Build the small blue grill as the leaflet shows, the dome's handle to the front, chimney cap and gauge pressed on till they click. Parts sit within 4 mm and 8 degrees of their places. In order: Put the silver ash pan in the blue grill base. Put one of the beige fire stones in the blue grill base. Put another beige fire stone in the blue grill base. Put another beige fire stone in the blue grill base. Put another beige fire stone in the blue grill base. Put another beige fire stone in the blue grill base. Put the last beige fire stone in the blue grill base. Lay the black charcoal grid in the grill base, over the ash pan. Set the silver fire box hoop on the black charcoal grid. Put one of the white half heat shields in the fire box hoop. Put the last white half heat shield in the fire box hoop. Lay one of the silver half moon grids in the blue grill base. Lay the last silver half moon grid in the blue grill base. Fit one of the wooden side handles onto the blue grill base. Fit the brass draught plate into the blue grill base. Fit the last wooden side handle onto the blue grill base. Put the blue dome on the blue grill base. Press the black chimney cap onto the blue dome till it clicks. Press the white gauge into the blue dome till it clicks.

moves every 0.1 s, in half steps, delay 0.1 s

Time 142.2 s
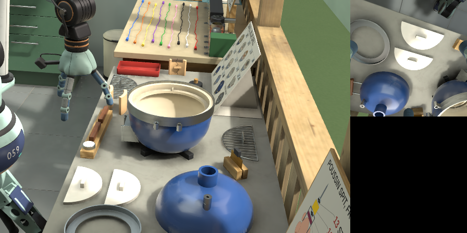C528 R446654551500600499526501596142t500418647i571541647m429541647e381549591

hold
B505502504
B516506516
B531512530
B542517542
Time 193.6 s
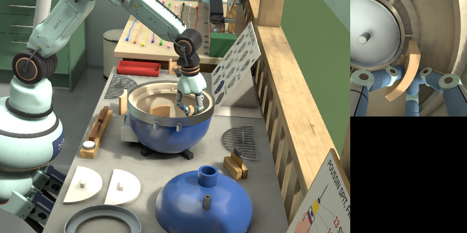C528 R527698631514599504599486495004t500486646i504507642m498508641e443597651

hold
hold
R498502500
R498506498498502502500
R495508497499504504500
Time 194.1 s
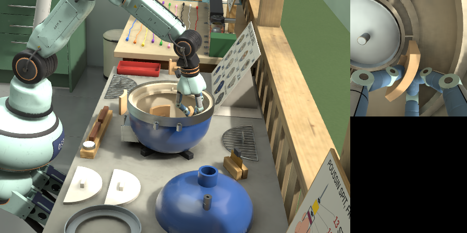C528 R527699631514599504599486495004t500486646i504507642m498508641e444598651

R496510499
R498510500
R500510500
R498508500
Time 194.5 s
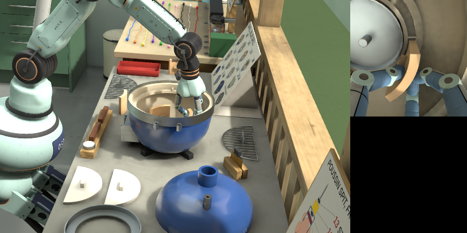C528 R527701630512599503599488494004t500486646i504507642m498508641e445598651

R496504499
R496504501
R500504500
R500508500
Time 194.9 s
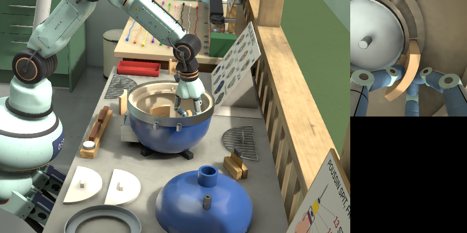C528 R526703630513599503599488494004t500486646i504507642m497508641e445598651

R500510500
R502510500
R500506500500500502500
hold
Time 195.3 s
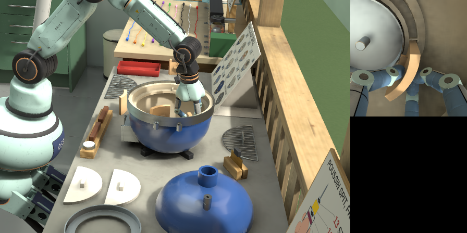C528 R526705630512599504599488494004t500486646i504507642m498508641e446599651

hold
R500502500t500526484i477483478m522483480
Rt500511495i490492493m509493494
Rt500499500i501500500m499500500
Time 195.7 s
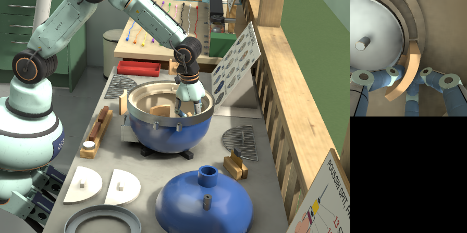C528 R526705630512599504599488494004t500486646i504508643m498508641e446599651

Rt500497500i502501500m497501500
Rt500497500i503501500m497501500
Ri502501500
R500500500502500498500
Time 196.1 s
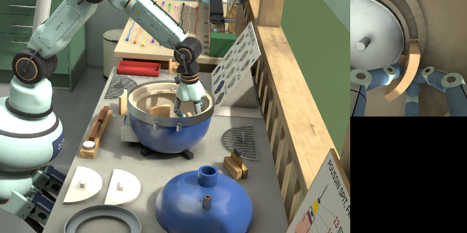C528 R526705630512599504599489494010t500483646i507509643m494509642e446600651

R504498499501500485500i502501501m499500501
R508494499499500474500t500499500i505500502m495500503
R506478499498500478500i507500502m493501503
R502460500i506500502m493500503
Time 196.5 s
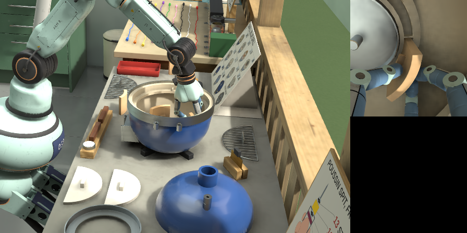C528 R528704630524597504597477494014t500482646i510510644m491510644e443597651

R500440500
R500424502m497500501
R501412516500500502500t500499501i502500501m498500501
R501410536499500504500m498500501
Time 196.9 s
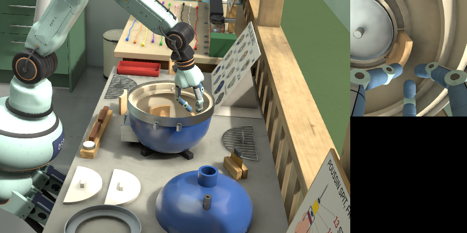C528 R528689631526597503597475494019t500481646i515510646m486510646e437593653

R502428563498498509500
R504450585498496513500m498500500
R506478599499496515500i501500500
R506498607499496515500
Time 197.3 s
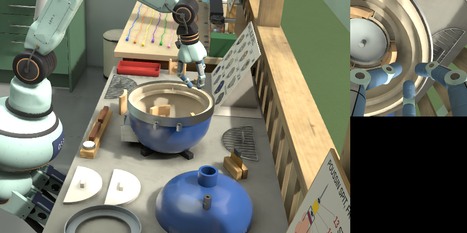C528 R529675646519598502598481496021t500481647i516510646m484510647e433590657

R504510607498498513500
R506512605498498513500
R505520603501496514500
R505534601501496514500
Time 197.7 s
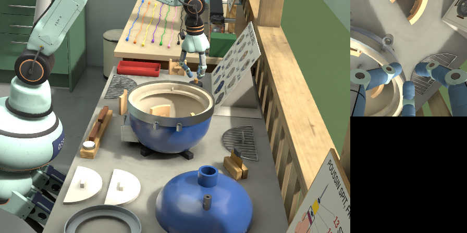C528 R530677669509600500600491498022t500481647i517510646m483510646e438593663

R505552589500496512500
R504568575500498508500
R503586550501498506500
R503594524
